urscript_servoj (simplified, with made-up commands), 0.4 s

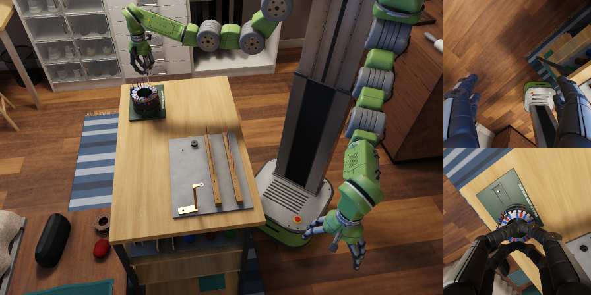R joints 62 27 49 33 128 139 -40, 335 -676 1023, 2 1 -100, -25 97 0, 0, tips 18 -4 146, 18 7 146, -18 4 145, -18 -6 145. L joints 14 48 21 39 126 139 -157, 655 346 1038, 0 0 -100, 0 -100 0, 126, tips 18 74 147, 18 -74 147, -18 -74 147, -18 74 147. Torso joints 777. Base. Camera 1185 342 1908, -55 -39 -74, -57 82 0
right: servoj([1.0884, 0.4702, 0.8539, 0.5685, 2.2277, 2.4316, -0.6974])
right: rq_move(255)
right: set_thumb([0.018, -0.004, 0.146])
right: set_index([0.018, 0.007, 0.146])
right: set_middle([-0.018, 0.004, 0.145])
right: set_ring([-0.018, -0.006, 0.145])
left: servoj([0.2411, 0.8432, 0.3695, 0.6798, 2.2036, 2.4304, -2.7458])
left: rq_move(0)
left: set_thumb([0.018, 0.074, 0.147])
left: set_index([0.018, -0.074, 0.147])
left: set_middle([-0.018, -0.074, 0.147])
left: set_ring([-0.018, 0.074, 0.147])
set_torso([0.777])
set_base([0.000, 0.000, 0.0000])

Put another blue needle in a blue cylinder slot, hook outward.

right: servoj([1.1043, 0.4938, 0.8237, 0.5504, 2.2415, 2.4239, -0.7046])
right: set_thumb([0.018, 0.022, 0.129])
right: set_index([0.018, -0.030, 0.120])
right: set_middle([-0.018, -0.031, 0.119])
right: set_ring([-0.018, 0.028, 0.121])
left: servoj([0.2414, 0.8441, 0.3684, 0.6793, 2.2044, 2.4295, -2.7454])
set_base([0.000, 0.000, 0.0001])
